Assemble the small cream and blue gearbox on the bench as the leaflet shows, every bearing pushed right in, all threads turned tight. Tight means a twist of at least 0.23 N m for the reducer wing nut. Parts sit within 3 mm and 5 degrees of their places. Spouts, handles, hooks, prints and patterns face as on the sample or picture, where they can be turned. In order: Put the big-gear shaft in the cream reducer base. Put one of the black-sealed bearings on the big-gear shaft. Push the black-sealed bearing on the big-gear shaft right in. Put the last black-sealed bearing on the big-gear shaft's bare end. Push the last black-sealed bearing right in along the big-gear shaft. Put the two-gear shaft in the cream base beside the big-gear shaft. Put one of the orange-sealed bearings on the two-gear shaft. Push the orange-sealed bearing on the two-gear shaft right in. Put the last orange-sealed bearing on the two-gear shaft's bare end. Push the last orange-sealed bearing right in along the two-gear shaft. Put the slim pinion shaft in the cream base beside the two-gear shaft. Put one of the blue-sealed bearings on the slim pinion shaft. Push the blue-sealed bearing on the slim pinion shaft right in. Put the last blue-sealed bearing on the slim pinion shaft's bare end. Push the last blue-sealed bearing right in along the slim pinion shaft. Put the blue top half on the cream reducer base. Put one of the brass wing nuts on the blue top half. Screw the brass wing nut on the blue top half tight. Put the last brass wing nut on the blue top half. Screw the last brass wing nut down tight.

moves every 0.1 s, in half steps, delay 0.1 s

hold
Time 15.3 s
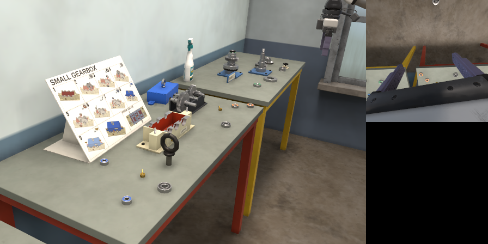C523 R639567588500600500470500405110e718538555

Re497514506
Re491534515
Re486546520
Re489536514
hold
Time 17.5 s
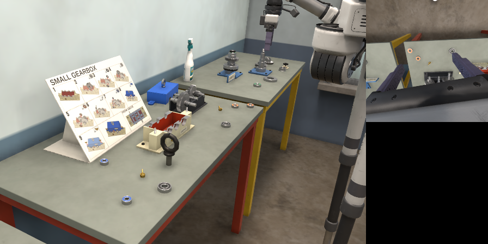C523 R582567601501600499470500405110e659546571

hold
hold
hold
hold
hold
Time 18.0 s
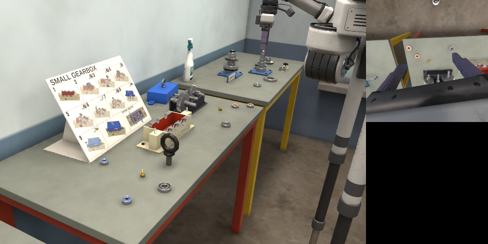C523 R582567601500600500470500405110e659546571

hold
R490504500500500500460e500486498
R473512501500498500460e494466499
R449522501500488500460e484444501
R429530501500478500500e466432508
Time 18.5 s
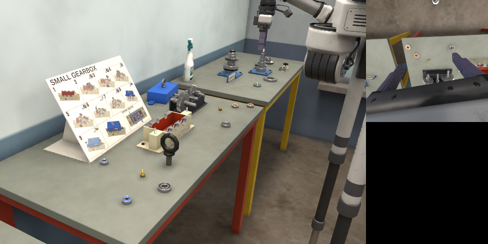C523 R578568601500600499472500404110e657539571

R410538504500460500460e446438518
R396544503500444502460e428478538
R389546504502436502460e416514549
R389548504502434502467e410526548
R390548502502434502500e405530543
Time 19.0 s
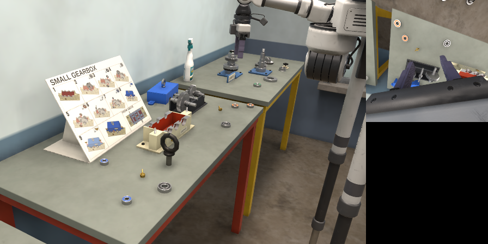C523 R552580601501600499517499402044e637534581

R390548502502434502500e404534537
R389548504502434500500e401534530
R389548504502434500500e398534524
R392552502502436502500e401534516
R398556503500440502500e405532509
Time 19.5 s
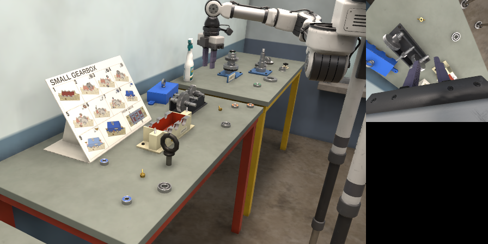C523 R523593601501600500571500430032e610543589

R414558504502456500500
R433558502502474500500
R463546501
R486532501500496502500
R498516500
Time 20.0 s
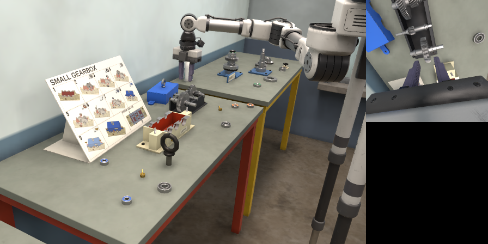C523 R505607602501600500588499453032e595550589

R500506500
hold
hold
R498512498
R496526497500500498500
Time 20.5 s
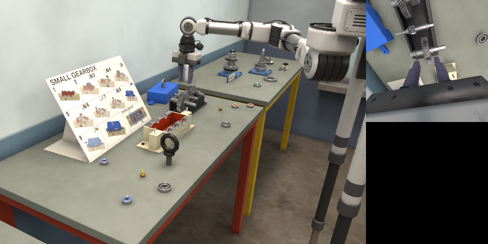C523 R505609601500600500588500453032e595551589

R496540497e496512499
R498548500
R500550500
R498548500
R500542500
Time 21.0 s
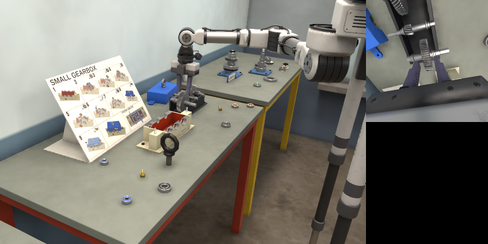C523 R504623601501600500589499454032e594557589

R500532500
R500518502
R500506500
hold
hold
hold
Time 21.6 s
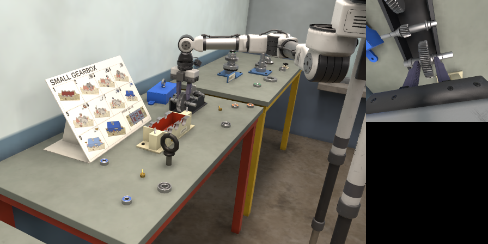C523 R504626601501600500589499454032e594560589

hold
R500500500500500500468
hold
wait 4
R500492500
R500480500
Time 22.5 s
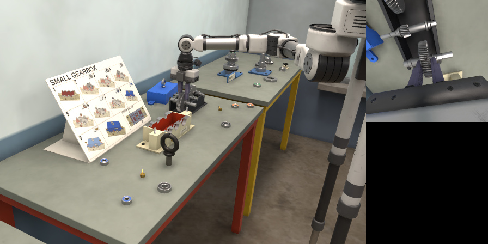C523 R504626601501600500589499454019e594560589

R500460500
R500438500e500464502
R493424493e496456499
R482412478e484456497
R462422450e469466494
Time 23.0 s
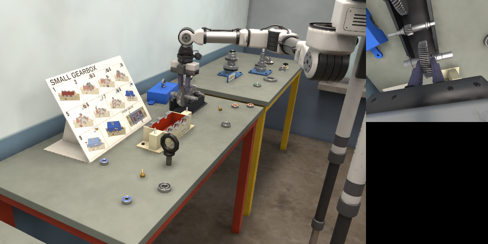C523 R504615600501600500588499453019e593553589

R447442421e451474491
R448466397e451480489
R461480383e457490490
R480486378e469494492
R497488375e477494494
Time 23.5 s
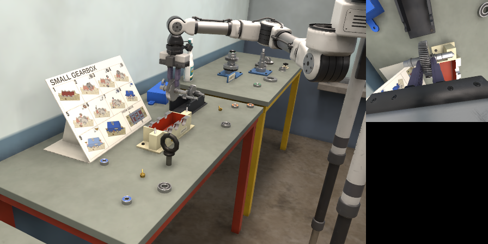C523 R492606575501600500588499453019e582549586

R514498383e485494495
R529510398e498504500
R532526429e500514500
R518542467e504522503
R505544493e497522504
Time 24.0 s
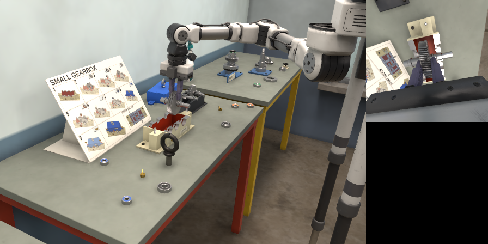C523 R497611549501600500589500454019e580552586

R502532502e498516500
R502518500e500512500
R502500500500500500500
R502490500
hold
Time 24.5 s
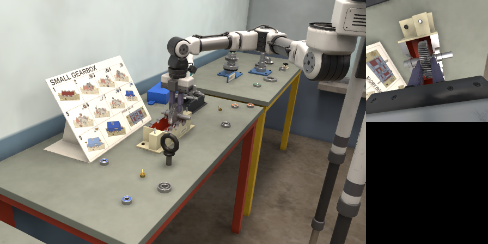C523 R497620549501600500589499454019e580555586

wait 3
R502488498
hold
R502488500
hold
hold
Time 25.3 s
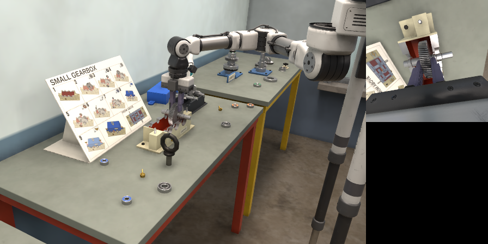C523 R497619549501600500589499454019e580555586

R500498498
R500506498e500504502
R500512500e500502502
R500508500e502506500
R502500500e500500500
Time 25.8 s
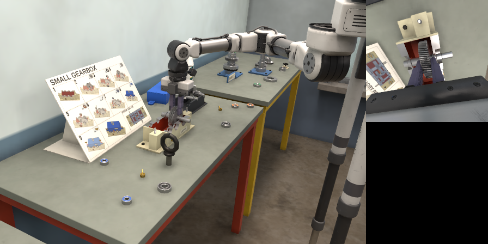C523 R497623549501600500589499454019e580557586

Re502500500
Re500496500
hold
hold
R500490500500500500500
